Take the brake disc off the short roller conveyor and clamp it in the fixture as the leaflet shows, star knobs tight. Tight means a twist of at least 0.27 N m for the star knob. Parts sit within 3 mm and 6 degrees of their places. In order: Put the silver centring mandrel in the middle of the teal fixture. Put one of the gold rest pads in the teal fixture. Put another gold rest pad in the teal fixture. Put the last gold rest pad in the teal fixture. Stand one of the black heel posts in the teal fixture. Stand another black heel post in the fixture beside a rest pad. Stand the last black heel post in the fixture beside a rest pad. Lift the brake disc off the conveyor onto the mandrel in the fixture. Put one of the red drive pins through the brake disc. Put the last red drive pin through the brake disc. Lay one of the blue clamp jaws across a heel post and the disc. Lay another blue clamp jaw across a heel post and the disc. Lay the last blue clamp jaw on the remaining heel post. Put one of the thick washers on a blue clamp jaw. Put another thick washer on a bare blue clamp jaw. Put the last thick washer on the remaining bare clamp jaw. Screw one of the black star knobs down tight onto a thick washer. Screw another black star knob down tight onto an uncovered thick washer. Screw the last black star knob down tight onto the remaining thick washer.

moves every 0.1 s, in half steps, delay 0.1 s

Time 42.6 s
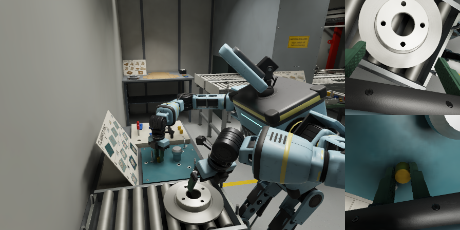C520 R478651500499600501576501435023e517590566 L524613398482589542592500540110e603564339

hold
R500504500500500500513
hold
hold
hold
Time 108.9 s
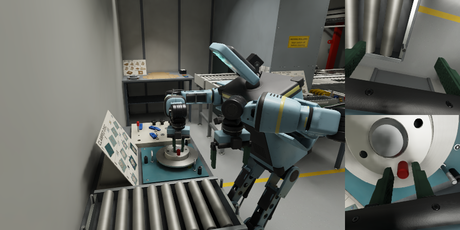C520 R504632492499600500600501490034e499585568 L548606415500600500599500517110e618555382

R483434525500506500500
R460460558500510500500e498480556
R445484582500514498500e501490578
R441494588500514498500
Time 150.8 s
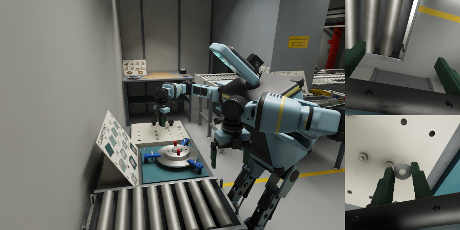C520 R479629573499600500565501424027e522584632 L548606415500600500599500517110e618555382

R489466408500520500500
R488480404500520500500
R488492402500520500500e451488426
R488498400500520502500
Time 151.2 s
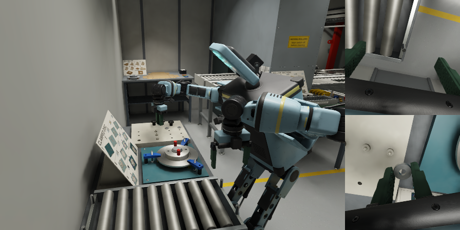C520 R476622552500600501552500415027e510581616 L548606415500600500599500517110e618555382

R486500402500520502500
R488502400498520500500
R488500400498520500500
R488500400500520502500
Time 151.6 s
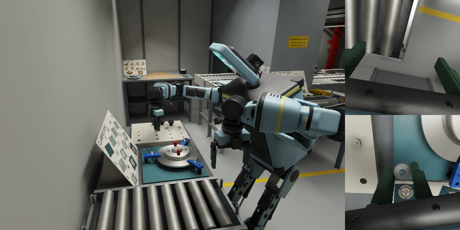C520 R474622533500600501540501408027e504581602 L548606415500600500599500517110e618555382

R486502400500520502500e480490405
R488504402498518500500e489490410
R489504412498518500500
R489508426500516502500
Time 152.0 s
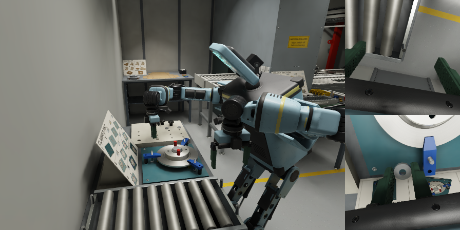C520 R471623510500600501525500403027e499580581 L548606415500600500599500517110e618555382

R494516448500510502500
R497516468498506502500
R498516488498504500500
R500512498
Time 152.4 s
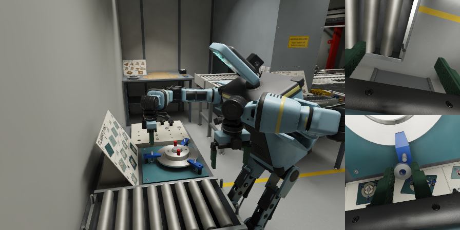C520 R469625498499600500516500401027e499581569 L548606415500600500599500517110e618555382

R500506500
R500502500
hold
hold
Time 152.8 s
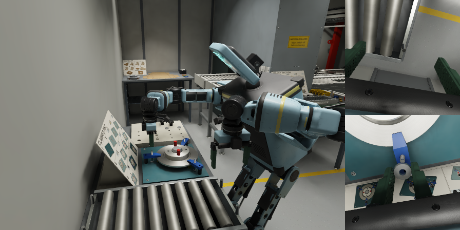C520 R469627498500600500516500401027e499582568 L548606415500600500599500517110e618555382

R500512500
R500524500502498500500
R500534500
R500538500
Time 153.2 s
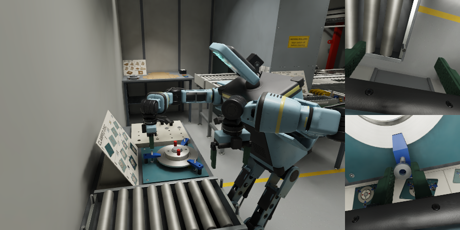C520 R469632498500600501517501401027e499584568 L548606415500600500599500517110e618555382

R500538502
R500536502
R500528500
R500520500
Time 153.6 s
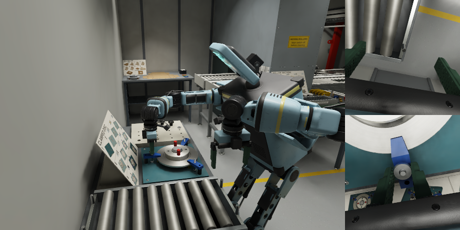C520 R469639498500600501517501401027e499587568 L548606415500600500599500517110e618555382

R500512498
R500508500e500496502
R500504500
hold
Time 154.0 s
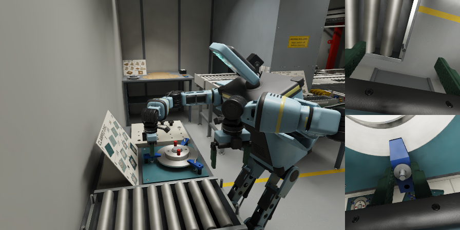C520 R469641498499600500517501401027e499588568 L548606415500600500599500517110e618555382

R500504500500500500500
hold
R500504500500500500513
hold
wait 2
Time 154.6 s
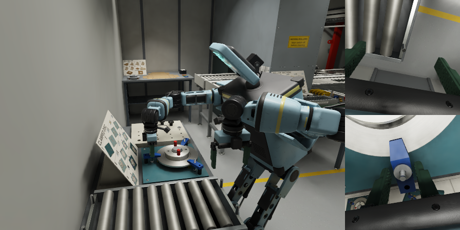C520 R469642498500600500517500401040e499588569 L548606415500600500599500517110e618555382

R500496500
R500478500
R500460502
R503450516500496500503
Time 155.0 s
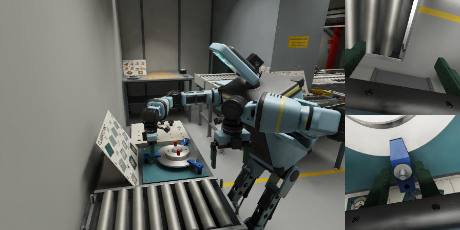C520 R469638498499600500517500401040e499586569 L548606415500600500599500517110e618555382

R505450536500492500500
R510466564500486500500
R513484590500480500500
R514494602502478500500e510496598
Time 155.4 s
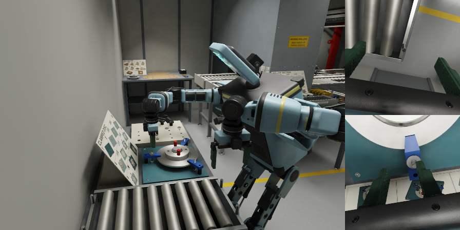C520 R470630505499600500523500403043e499583577 L548606415500600500599500517110e618555382

R514498600502478498500e516496593
R516500597500478498500e524500595
R516500599500476498500
R516500599500476498500
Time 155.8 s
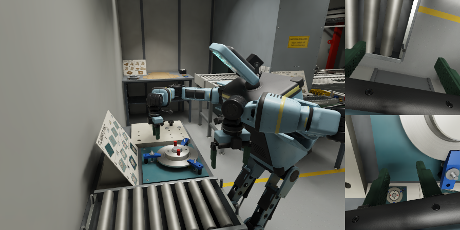C520 R474629528499600500539501408043e503583599 L548606415500600500599500517110e618555382

R514502598502478500500
R514500600502478500500
R516500597500478498500
R516500599500478498500
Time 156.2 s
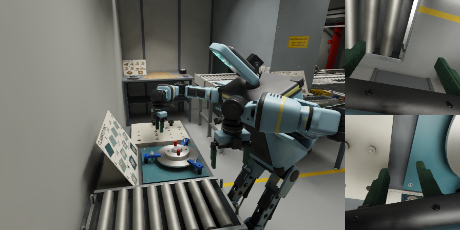C520 R477629550499600500555501417043e511584618 L548606415500600500599500517110e618555382

R514500598502478500500
R514500600502478500500
R516500599500478500500
R516502597500478500500
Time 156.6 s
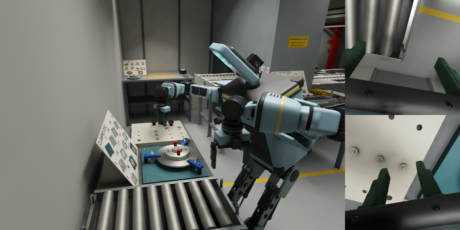C520 R481629575499600501570501429043e529585638 L548606415500600500599500517110e618555382

R514502600500478498500
R514504600500478498500
R514510596502478500500
R513526580502482500500
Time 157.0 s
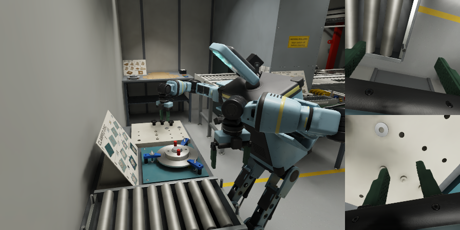C520 R484630594500600500580500440043e540584646 L548606415500600500599500517110e618555382

R508544558500486500500
R503558532
R500558510
R500548500
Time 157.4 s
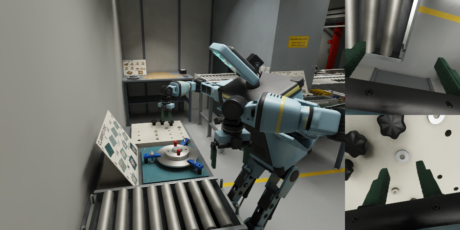C520 R486639608500600500586500449043e550584651 L548606415500600500599500517110e618555382

R502532498
R502516500
R500504500
hold
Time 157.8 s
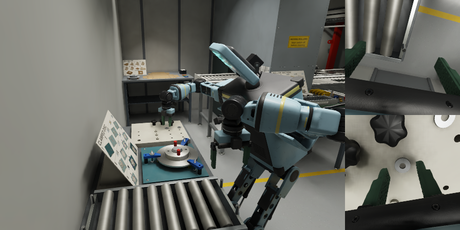C520 R486647608500600500586501449043e549584651 L548606415500600500599500517110e618555382

hold
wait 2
R500512500500498500500
R500524498
R500524498
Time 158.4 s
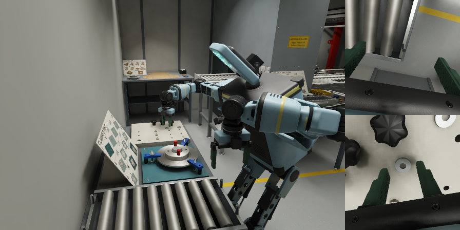C520 R486647608500600500586501449043e549584651 L548606415500600500599500517110e618555382

R500518500
R500512500
R500506500
hold
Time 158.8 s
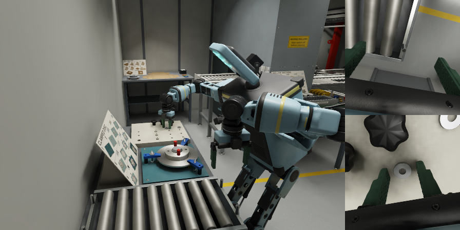C520 R486652607500600500586500450043e548584651 L548606415500600500599500517110e618555382

hold
R500502500500500500471
hold
hold
hold
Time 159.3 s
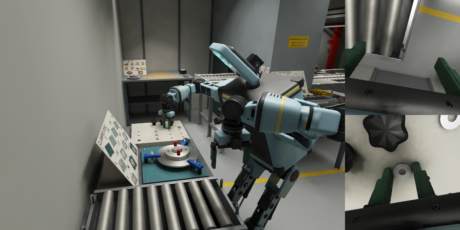C520 R486652607500600500586501450027e548584651 L548606415500600500599500517110e618555382

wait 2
R500490502
R500472500500498500500
R500450496500492500500
R504432490500486500500e502502502
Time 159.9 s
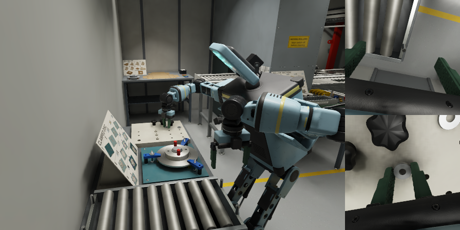C520 R486649608499600500587501450027e549584651 L548606415500600500599500517110e618555382

R507420476500482500500
R512416458500478500500
R516424439500476498500
R523444421500476498500
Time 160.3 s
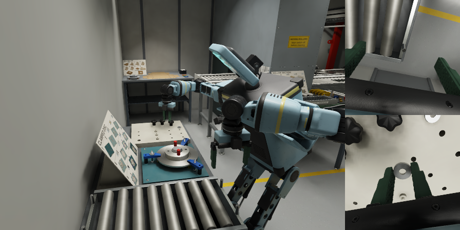C520 R488632602499600500593501462027e548584650 L548606415500600500599500517110e618556382

R527464409500476500500e449496472
R528480405500476500500e443492466
R528490401500476498500e439490462
R528498399500476498500
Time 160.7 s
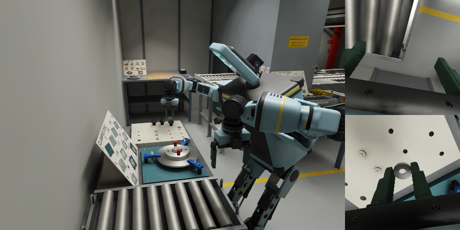C520 R493623583499600501598501480027e537583644 L548606415500600500599500517110e618555382

R528498401500476500500
R530500401498476500500
R530500401498476500500
R528500401500476500500e437490424
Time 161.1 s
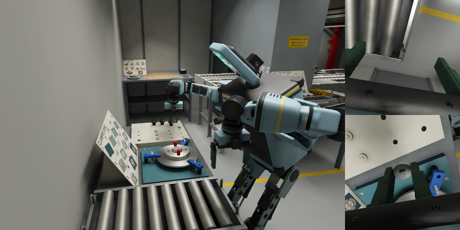C520 R499622560499600501600501499027e522582632 L548606415500600500599500517110e618555382

R528500399500476500500e439488414
R528500399498476500500e444494408
R530500399498476498500e450496404
R528498401500476500500e458490398
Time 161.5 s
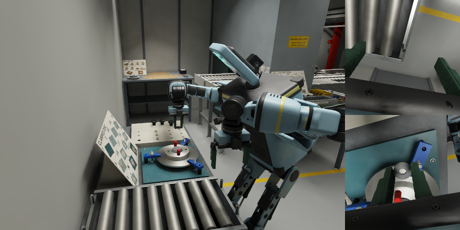C520 R507623535499600501598501520027e506580608 L548606415500600500599500517110e618556382

R528498399500476500500
R528502401498476500500
R530502401498476500500
R530500401498476500500
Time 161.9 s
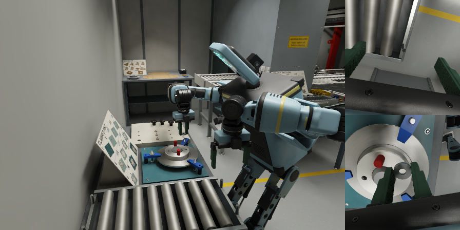C520 R512622515499600501593501536027e501579590 L548606415500600500599500517110e618555382

R530500399500476500500e496490392
R528502401500476500500
R526504405498476500500
R525506415498480500500
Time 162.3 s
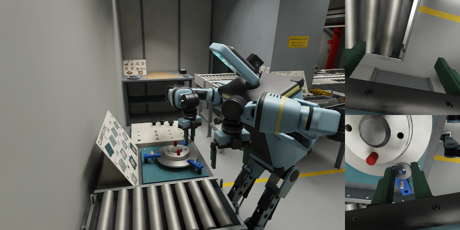C520 R519623493499600501585500553027e499578566 L548606415500600500599500517110e618555382

R520510435498484500500
R512516460498490500500
R505518480500494500500
R500516492
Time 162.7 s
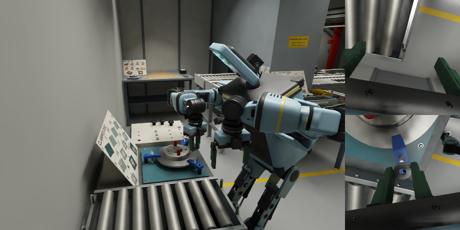C520 R523625478499600500578500563027e502580551 L548606415500600500599500517110e618555382

R500510498
hold
hold
hold
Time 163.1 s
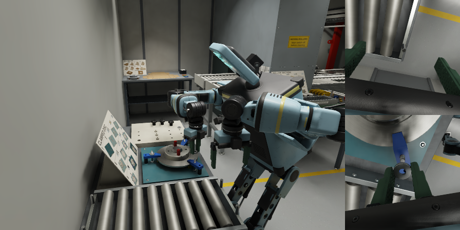C520 R523627477499600501577500564027e502581550 L548606415500600500599500517110e618555382

R500512500498500500500
R500524500
R500534500
R500538500e500514500
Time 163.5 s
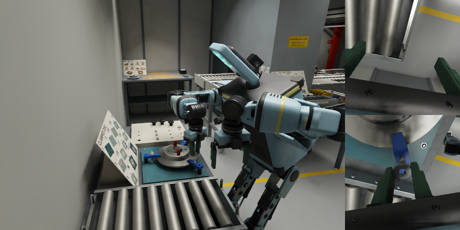C520 R523632477499600500577501564027e502584551 L548606415500600500599500517110e618555382

R500538500e500512502
R500536500
R502530500
R500520500
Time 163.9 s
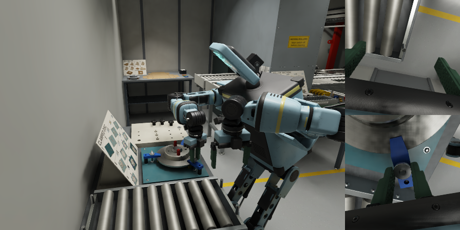C520 R523640477499600500577501564027e502587551 L548606415500600500599500517110e618555382

R500512500
R500508500
R500504500
hold
hold
